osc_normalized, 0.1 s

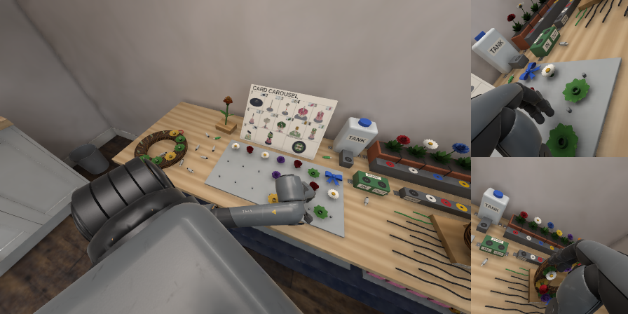R 520 -312 419, 0 0 -100, 100 0 0, 96, tips 17 -13 122, 29 106 123, 6 107 125, -18 107 121. L 469 62 51, 0 0 -100, -97 23 0, 63, tips 16 -8 123, 27 -87 125, 6 -86 124, -13 -40 66. Base. Head 45 50. Camera 105 54 649, 46 46 -76, 71 -71 0

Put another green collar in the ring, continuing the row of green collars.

[0.000, 0.000, 0.000, 0.000, 0.000, 0.000, -1.00, 0.000, 0.000, 0.000, 0.000, 0.000, 0.000, 0.000, 0.000, 0.000, 0.000, 0.000, 0.000, -0.001, -0.002, -0.037, 0.000, 0.000, 0.000, -0.31, 0.000, 0.000, 0.000, 0.000, 0.000, 0.000, 0.000, 0.000, 0.000, 0.000, 0.000, 0.000, 0.000, 0.000, 0.000, 0.000, 0.000]
